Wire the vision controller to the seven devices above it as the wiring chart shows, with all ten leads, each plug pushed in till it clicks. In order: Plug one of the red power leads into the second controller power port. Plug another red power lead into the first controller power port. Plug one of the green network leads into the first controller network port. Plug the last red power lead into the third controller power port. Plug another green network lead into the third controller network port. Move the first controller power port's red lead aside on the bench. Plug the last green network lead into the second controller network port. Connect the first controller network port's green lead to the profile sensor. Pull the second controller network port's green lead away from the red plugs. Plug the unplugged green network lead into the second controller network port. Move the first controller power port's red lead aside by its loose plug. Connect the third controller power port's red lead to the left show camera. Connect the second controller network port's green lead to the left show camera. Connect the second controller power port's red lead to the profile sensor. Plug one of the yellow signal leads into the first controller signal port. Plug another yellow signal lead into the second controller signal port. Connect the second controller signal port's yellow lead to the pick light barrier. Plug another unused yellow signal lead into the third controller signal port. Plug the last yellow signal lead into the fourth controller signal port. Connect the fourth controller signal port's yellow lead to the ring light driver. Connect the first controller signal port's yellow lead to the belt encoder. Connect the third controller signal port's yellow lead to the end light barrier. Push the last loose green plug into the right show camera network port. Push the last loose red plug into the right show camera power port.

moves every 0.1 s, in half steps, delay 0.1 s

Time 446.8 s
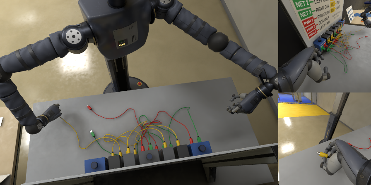C566 R374761338465590527563501578003t517534605i518559608m506545562r490543556l478541551e359656346 L612704326459588524550500587016t517475606i517431607m507456574r490460566l478460559e599673395

R589452497501468509500
R589454497501464512500
R588454498499464513500
R586454499498464511500
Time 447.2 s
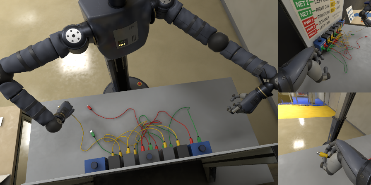C566 R393750337453586516541506591003t517534605i518559608m506545562r490543556l478541551e363659339 L612704326459588524550500587016t517475606i517431607m507456574r490460566l478460559e599673395

R583454501498464511500
R584456506499464513500
R582458507498466511500
R580460511497466510500e572518432
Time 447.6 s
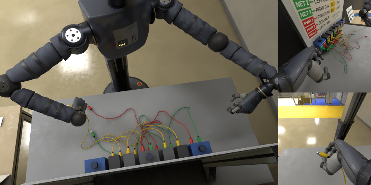C566 R412740337443582500514510599003t517534605i518559608m506545562r490543556l478541551e374665326 L612704326459588524550500587016t517475606i517431607m507456574r490460566l478460559e599673395

R578460515495464511500
R577462518495464511500
R577462521494464509500e610514437
R575462522493464508500e627486437
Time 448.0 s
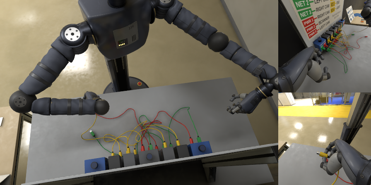C566 R429731339439577481486513598003t517534605i518559608m506545562r490543556l478541551e395668311 L612704326459588524550500587016t517475606i517431607m507456574r490460566l478460559e599672395

R573464526493464508500e644466442
R573464528495464506500e659448456
R571464530494464505500e654452474
R571464530492464503500e650452492
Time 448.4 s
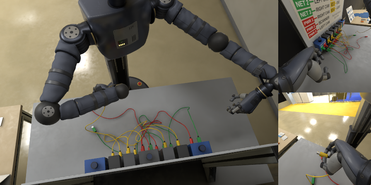C566 R443724343443573462461517591003t517534605i518559608m506545562r490543556l478541551e420661303 L612704326459588524550500587016t517475606i517431607m507456574r490460566l478460559e599673395

R570466528493464500500e640456509
R571468522493464498500e631450523
R572470514492464496500e614446531
R570476494492464493500e580456528
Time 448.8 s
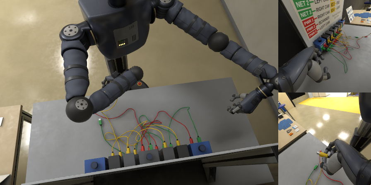C566 R460716348456569443438522575003t517534605i518559608m506545562r490543556l478541551e452651304 L612703326459588524550500587016t517475606i517431607m507456574r490460566l478460559e599672395

R564484473496464491500e544470520
R548498450497464490500
R528510433496464488500
R510518426498464484500e465464493
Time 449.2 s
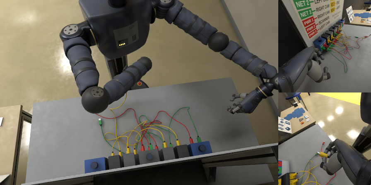C566 R476713341481569430420530551003t517534605i518559608m506545562r490543556l478541551e462643308 L612704326459588524550500587016t517475606i517431607m507456574r490460566l478460559e599672395

R499522424501464484500e451456491
R491524427503466483500e428474483
R488524429504466482500e407494478
R485524429507466482500e391506480
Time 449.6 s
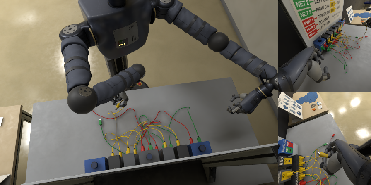C566 R476718324508570429413540529003t517534605i518559608m506545562r490543556l478541551e447637305 L612704326459588524550500587016t517475606i517431607m507456574r490460566l478460559e599673395

R484526430510466483500
R483526433511468482500e376512497
R486524433511468482500e362530504
R486526433513468483500e356546516
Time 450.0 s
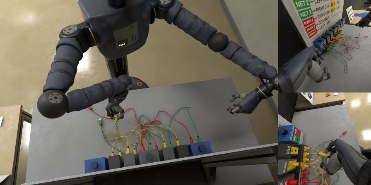C566 R475723311531572438414549513003t517534605i518559608m506545562r490543556l478541551e428639303 L612704326459588524550500587016t517475606i517431607m507456574r490460566l478460559e599672395

R485528429515468484500e372536529
R485534419514470485500e395522532
R487538411512474486500
R493542419509484491500
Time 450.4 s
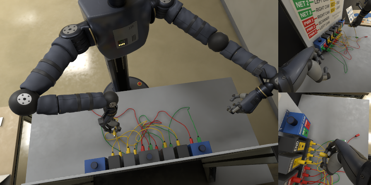C566 R472731293555572458420559497003t517534605i518559608m506545562r490543556l478541551e397647310 L612703326459588524550500587016t517475606i517431607m507456574r490460566l478460559e599672395

R498540432
R503532453
R503524470500500500500
R502512486
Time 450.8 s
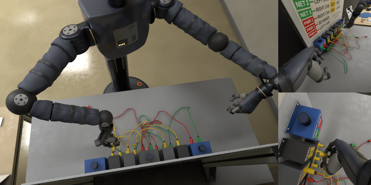C566 R472739280559572462421562494003t517534605i518559608m506545562r490543556l478541551e398650309 L612704326459588524550500587016t517475606i517431607m507456574r490460566l478460559e599672395

hold
hold
hold
R500498497497496500500
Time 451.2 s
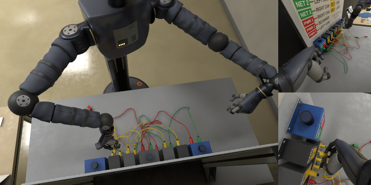C566 R472740279559572462421562494003t517534605i518559608m506545562r490543556l478541551e399650309 L612704326459588524550500587016t517475606i517431607m507456574r490460566l478460559e599672395

R501496494496494501500
R500496493
R500498493
R501498492
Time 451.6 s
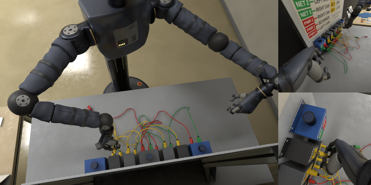C566 R473739277560571463421561491003t517534605i518559608m506545562r490543556l478541551e398650309 L612704326459588524550500587016t517475606i517431607m507456574r490460566l478460559e599672395

R501500492
R501500492
R501500492
hold
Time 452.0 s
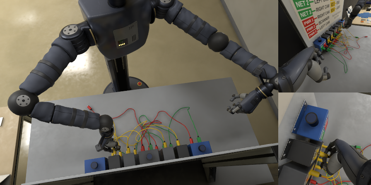C566 R473739276560571463421561491003t517534605i518559608m506545562r490543556l478541551e399650309 L612704326459588524550500587016t517475606i517431607m507456574r490460566l478460559e599672395

hold
hold
R503498490497500500500t503517491i504482488m500500501
R504496485494502499500t504523486i505477482
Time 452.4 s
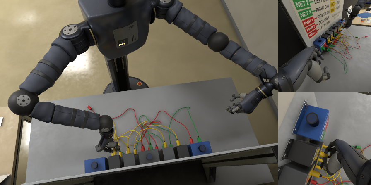C566 R473739275560571462421561491002t517534605i518559608m506545562r490543556l478541551e399650309 L612703326459588524550500587016t517475606i517431607m507456574r490460566l478460559e599672395

R504494482493504498500t505523485i506476481
R505494479494504499500t505525485i506475482
R505492476494504499500m500500499
R506492474492506499500t505524485
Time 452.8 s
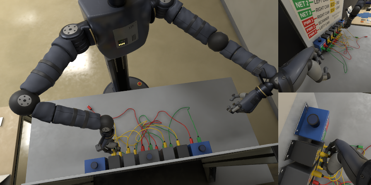C566 R473738274559569458421561491001t516536605i518559608m506545563r490543556l478541551e400650308 L612703327459588524550500587016t517475606i517431607m507456574r490460566l478460559e599672395

R508494470492506499500
R506494471t505524483
R509492471494502499500
R508492474
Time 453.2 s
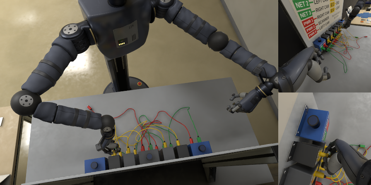C566 R474738272557568454421561492001t515536605i518560608m506545562r490543556l478541551e401651308 L612703327459588524550500587016t517475606i517431607m507456574r490460566l478460559e599672395

R504496485
R499500496
R498500497
hold
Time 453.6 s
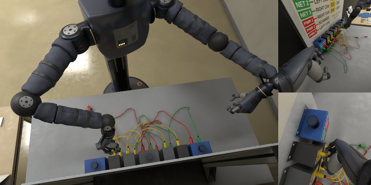C566 R473738273558567453422561491001t516536605i518560608m506545562r490543556l478541551e401651308 L612703326459588524550500587016t517475606i517431607m507456574r490460566l478460559e599672395

hold
hold
Rt505524484i506474481
Rt504517490i504481487m500499503r500499502l500500501
Rt502503499i501496496m500498507r500499504l500499503
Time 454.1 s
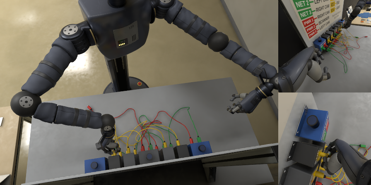C566 R473738273558567453421561491001t516536605i518560608m506545563r490543556l478541551e401651308 L612704326459588524550500587016t517475606i517431607m507456574r490460566l478460559e599672395

Rt501491502i499507499m500500508r500497507l501498507
Rt501490502i498509499m500501507r500498508l500499504
Rt502488502i499509500m500500506r500499506
Rt500495500i499504501r500500504l500500502
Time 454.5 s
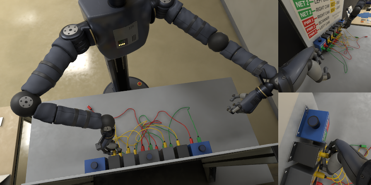C566 R473738272558567453422561491013t517528607i517567607m506544571r490540564l478540557e401651308 L612704326459588524550500587016t517475606i517431607m507456574r490460566l478460559e599672395

Rt500499499r500500504
Ri500499500
Rl501500501
hold
R499504498m499501502
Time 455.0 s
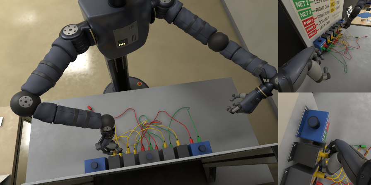C566 R473738272558567453421561491016t517525606i517569608m506543574r490540568l479539559e400651308 L612704326459588524550500587016t517475606i517431607m507456574r490460566l478460559e599672395

Rr500501500
hold
R499500498r500501499
R488490501
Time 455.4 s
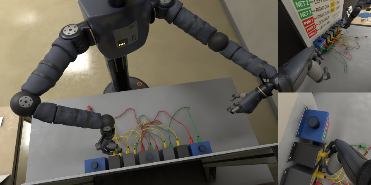C566 R473738272558567453421561491016t517525606i517569608m506544574r490540568l479540559e400651308 L612704326459588524550500587016t517475606i517431607m507456574r490460566l478460559e599672395

R478476504
R464456509500502500500m501500500r500500499
R455444516500508503500m501500499
R456450525500518510500e475476516
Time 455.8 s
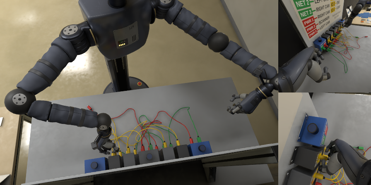C566 R467731273557567452421561492016t517525606i517569608m506544575r490541567l479540559e391648313 L612704326459588524550500587016t517475606i517431607m507456574r490460566l478460559e599672395

R464466532502526516500e501482502
R471482538504530519500e514498492
R475492543504530519500e519508489
R473496547506530518500
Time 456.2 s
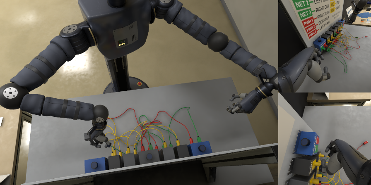C566 R458725281539574445415551509016t517525606i517569608m507544574r490541566l479540559e392646312 L612704326459588524550500587016t517475606i517431607m507456574r490460566l478460559e599672395

R471496548507532517500
R471496548507532517500
R473496547507530517500
R474496546509530516500
